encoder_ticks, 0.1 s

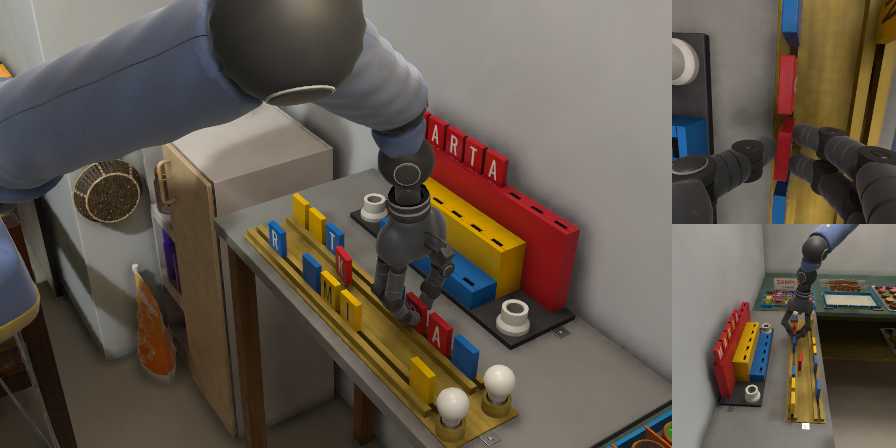R joints -13 121 -6 124 -52 7 -34, 557 -588 61, 13 -3 -99, -96 26 -13, 11, tips 0 -17 177, 15 17 178, -15 16 178. Torso joints 570. Camera -241 -1166 841, 61 57 -54, 68 -73 0
1899,3420,1981,3459,1453,2130,1661,11,0,-17,177,15,17,178,-15,16,178,570

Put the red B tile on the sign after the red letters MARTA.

1900,3421,1980,3460,1456,2129,1662,0,0,-16,177,15,11,178,-15,15,178,570
